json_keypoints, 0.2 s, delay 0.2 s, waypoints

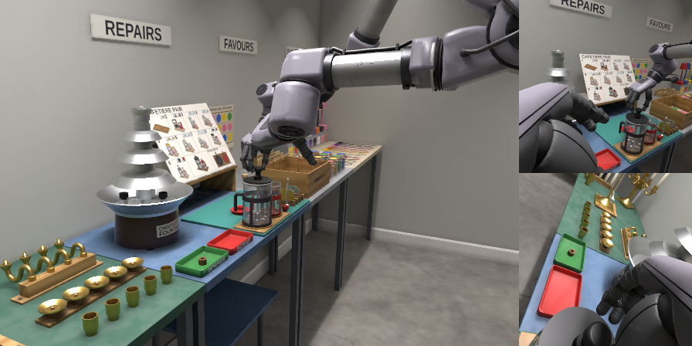R 482 -328 214, -1 3 -100, 34 94 2, 40, tips 15 19 124, 23 74 125, 5 74 125, -11 40 65, -27 38 58. L 200 82 361, -6 -73 -68, -92 31 -25, 96, tips 15 10 124, 26 -103 125, 5 -104 125, -16 -104 121, -39 -101 104. Base. Camera -123 888 513, 43 -87 -23, -90 -44 1
{"right": {"points": [483.5, -332.0, 333.8, 471.9, -356.7, 213.1, 492.5, -300.1, 214.6], "thumb": [15.2, 19.1, 124.0], "index": [23.0, 74.4, 125.3], "middle": [5.0, 74.2, 124.6], "ring": [-11.3, 40.0, 64.6], "little": [-27.1, 37.9, 58.5]}, "left": {"points": [207.5, 169.7, 442.4, 146.9, 100.1, 346.2, 253.3, 64.1, 375.3], "thumb": [15.1, 10.0, 123.7], "index": [25.6, -102.7, 125.4], "middle": [5.0, -104.4, 125.2], "ring": [-16.0, -104.5, 121.5], "little": [-39.4, -100.7, 103.9]}, "base": [0.0, 0.0, 0.000]}

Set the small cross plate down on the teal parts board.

{"right": {"points": [483.5, -332.7, 348.6, 471.9, -356.7, 227.8, 492.4, -300.4, 229.5], "thumb": [15.4, 19.2, 124.0], "index": [23.2, 74.1, 125.2], "middle": [5.0, 73.8, 125.6], "ring": [-11.4, 40.2, 66.2], "little": [-27.3, 38.0, 58.7]}, "left": {"points": [208.6, 169.2, 442.2, 147.8, 99.6, 346.1, 254.2, 63.6, 374.9], "thumb": [15.0, 9.9, 124.0], "index": [25.7, -104.0, 125.2], "middle": [5.0, -104.2, 125.3], "little": [-40.0, -100.7, 103.9]}}
